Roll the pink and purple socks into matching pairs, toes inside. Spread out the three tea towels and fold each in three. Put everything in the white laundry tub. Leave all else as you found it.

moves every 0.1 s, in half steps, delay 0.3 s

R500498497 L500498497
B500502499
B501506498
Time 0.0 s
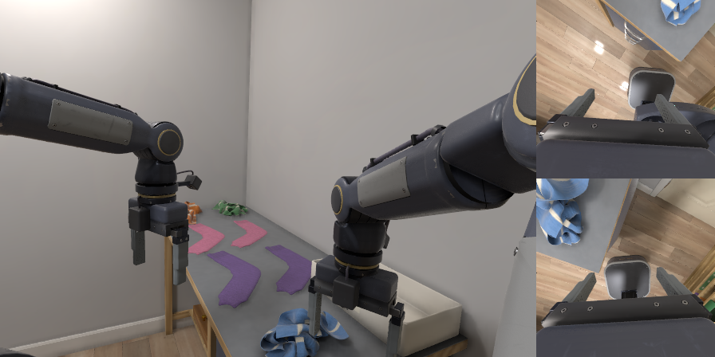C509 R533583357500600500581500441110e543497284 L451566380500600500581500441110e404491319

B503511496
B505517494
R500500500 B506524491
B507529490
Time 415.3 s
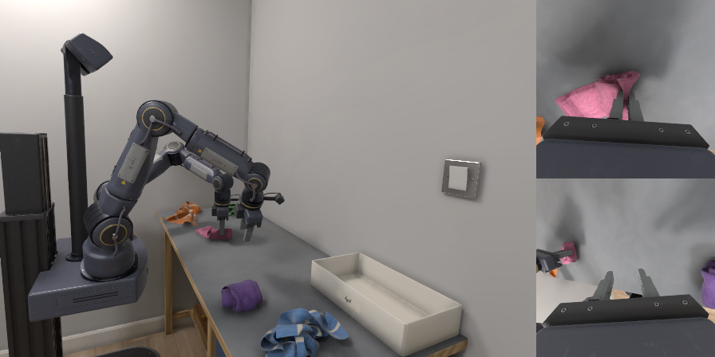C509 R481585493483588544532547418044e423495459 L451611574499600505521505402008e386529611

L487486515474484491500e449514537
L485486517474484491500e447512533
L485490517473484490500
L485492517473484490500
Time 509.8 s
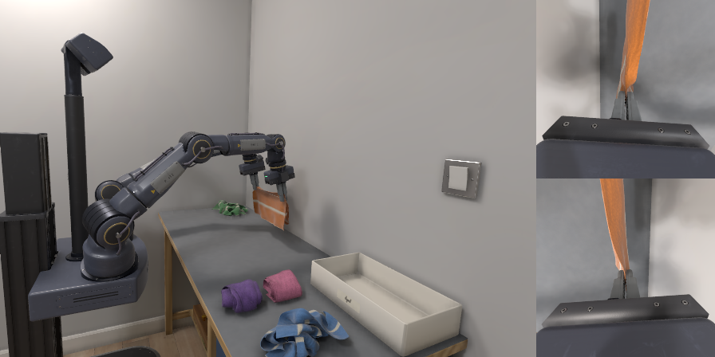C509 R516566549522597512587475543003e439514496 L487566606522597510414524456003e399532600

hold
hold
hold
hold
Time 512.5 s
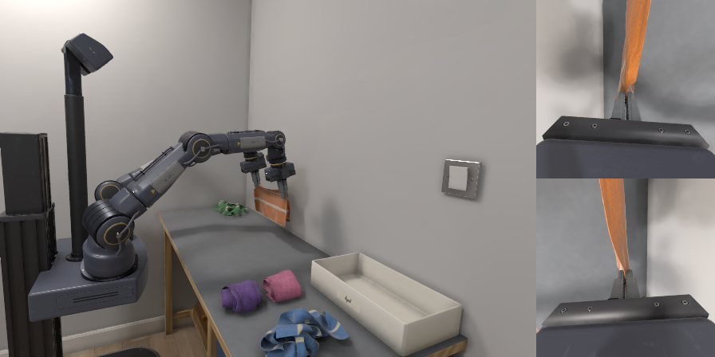C509 R517564547523597511587475543003e440514494 L489565604523597511413525457003e400531597

L500498497 B500458501
B500453501
B500448500
B500442501
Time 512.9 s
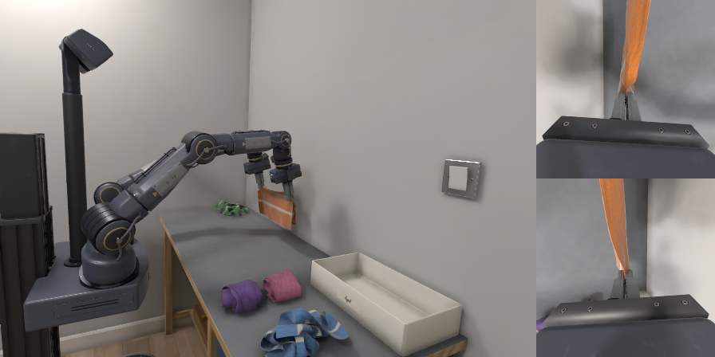C509 R525564532523597512586475543003e447514481 L496565588523597511413525457003e407531584

B500438501
B500433501
B500432500
B500430501
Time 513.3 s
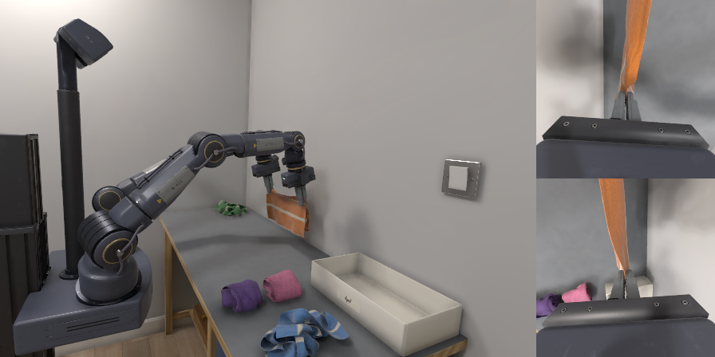C509 R535564512523597512586475544003e458514459 L506565569523597511414525456003e418531562

B499429501
B499430501
B500429501
B500432500
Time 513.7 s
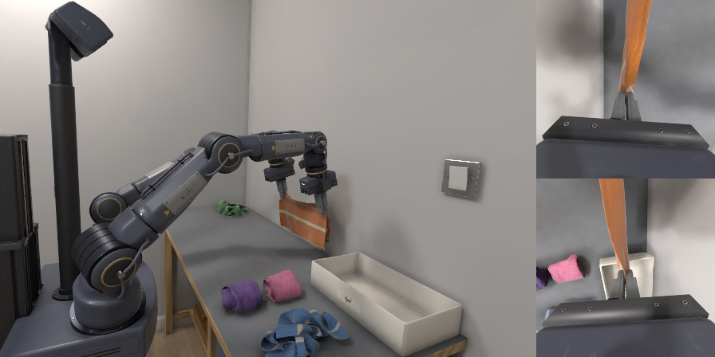C509 R548565485522597512586475544003e471514432 L519565542522597512414525456003e431531535

B500435500
B500438501
B500441501
B500447501
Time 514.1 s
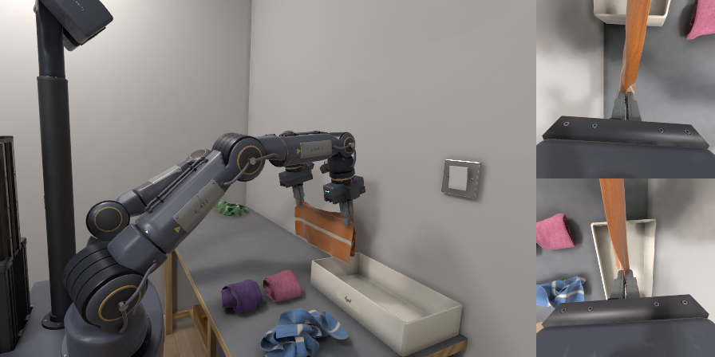C509 R562565458522597512586475544003e485514405 L533565515522597512414525456003e444531508

B500452501
B500458500
B500465500
B500471500
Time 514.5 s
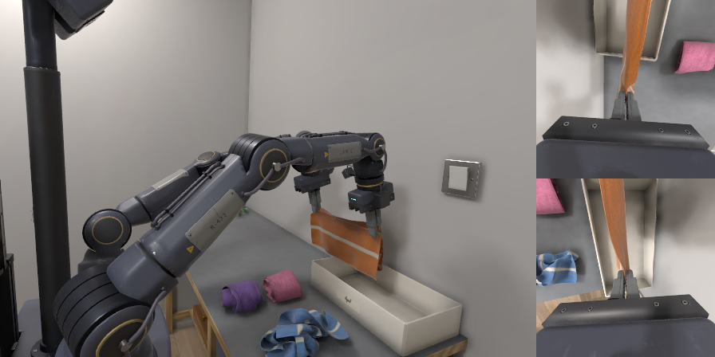C509 R572565437522597512586475544003e496514384 L543565494522597512414525456003e455531486

B500479500
B500487500
B500494501
hold
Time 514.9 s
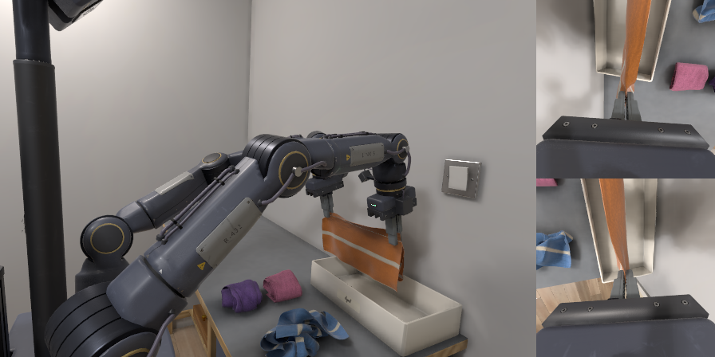C509 R578565425522597512586475544003e502514372 L549565482522597512414525456003e461531475

hold
hold
hold
hold
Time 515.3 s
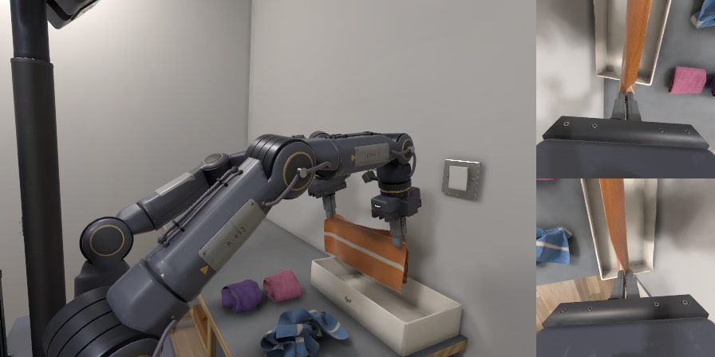C509 R579564425522597512586475544003e502514371 L550565481522597512414525456003e461531474

R505500496501500498500 L505500496501500498500
R514500495502500497500 L516500495502500497500
R527504490503502492500 L529504491505500494500
R537506490504502491500 L540506489504502491500
R541510490505502489500 L544510490505502489500
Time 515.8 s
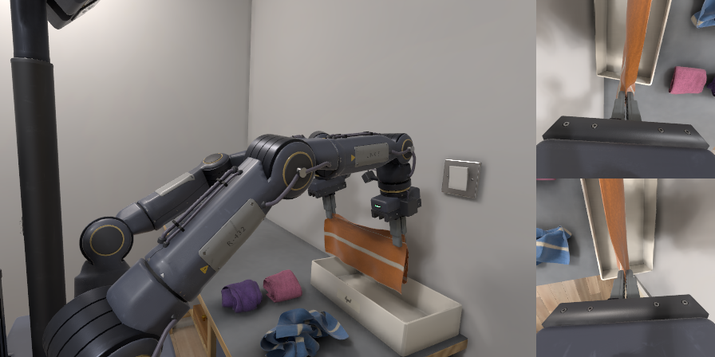C509 R580565425523597512586474544003e503515371 L551565481523597512414526456003e463531472

R542514493505500489500 L545514493505500489500
R538518498505500489500 L541514498507500487500
R536518504505502489500 L539518504507502487500
R532520511505502489500 L535522510505502489500
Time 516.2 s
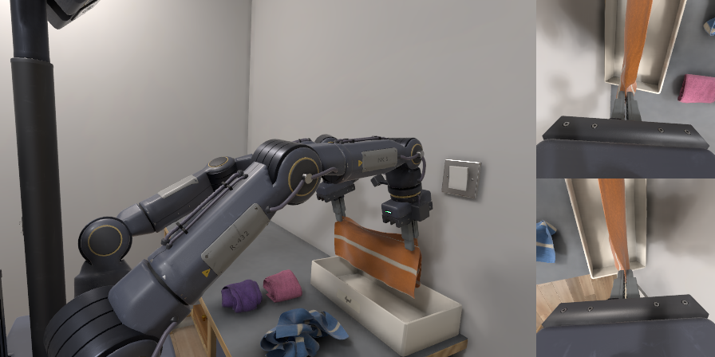C509 R588567423529594515584467542003e506517370 L560567479529595515416533457003e468534467

R529526514505500489500 L531526515504500491500
R531532515504500491500 L531530515504500491500
R531536515504500491500 L529536514504500491500
R528540516504500491500 L528540516504500491500
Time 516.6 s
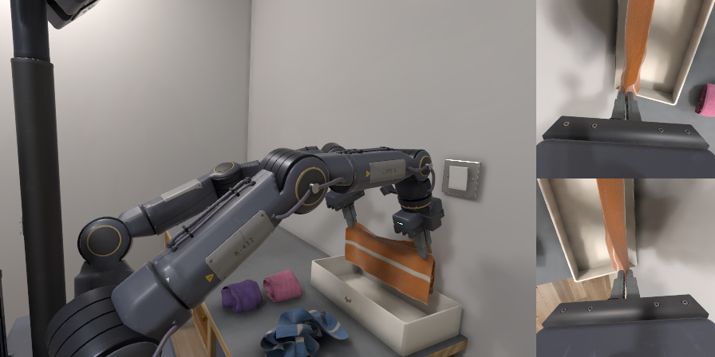C509 R596572424536591518582460541003e509521371 L568572481536591518418541459003e471538465

R523540512504500491500 L525540513504500491500
R519540508504500491500 L519540508504500491500
R511538505505500494500 L511538505505500494500
R496532499500500500500 L494534498500500500500
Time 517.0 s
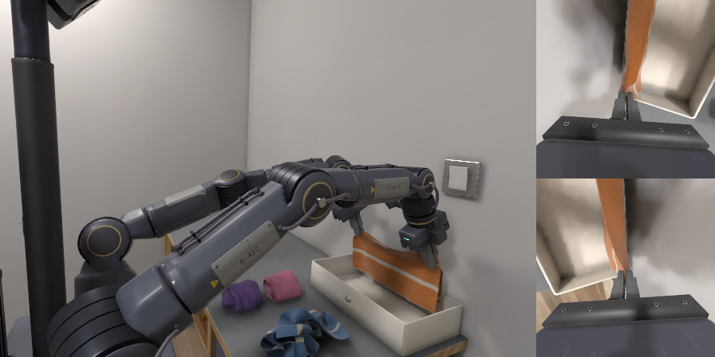C509 R604581428543588521579452539003e512527373 L576581485543588521421548461003e474544465

R480532490496500505500 L478534489496500505500e492516524
R467532484496500509500 L466532485496500509500
R461532479493500513500 L460532481493500513500
R462532480492500514500 L462532480492500514500
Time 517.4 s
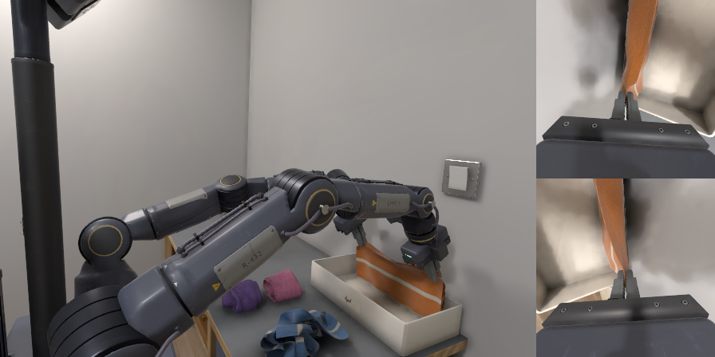C509 R604589429544587522578451539003e512528373 L576589485544587522422549461003e472546469

R464536481492500514500 L463534483492500514500
R466536483495500514500 L466536485492500514500
R466536483494500515500 L466536483494500515500
R467534484492500514500 L467536484494500515500
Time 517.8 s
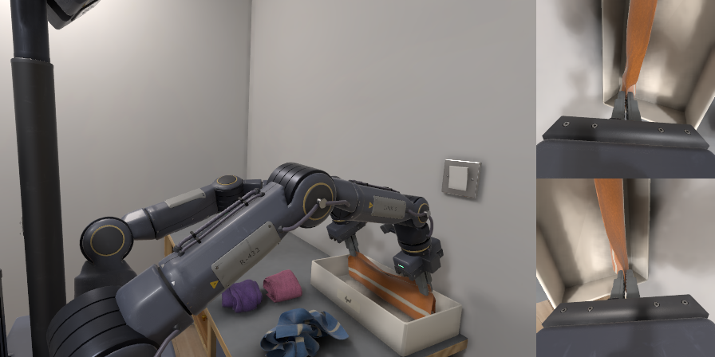C509 R597596425535592518582460541003e511526372 L569596481536592517418540459003e469547474

R467536484492500514500 L467536484492500514500
R469536485492500514500 L469536485492500514500
R469538485491500516500 L469536485494500515500
R472536484492500514500 L472534484492500514500
